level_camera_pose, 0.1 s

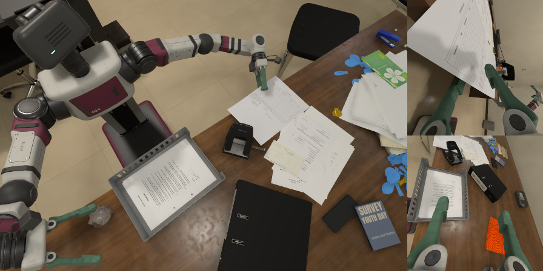R -260 528 -40, 78 61 17, 36 -21 -91, 100. L 254 824 530, 11 31 -94, 3 -95 -31, 40. Camera 828, -1 94 35, 100 1 0
R435632240578561517536479409100 L563706383511531406503405469040

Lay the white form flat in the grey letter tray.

L563706383511531406503405469000
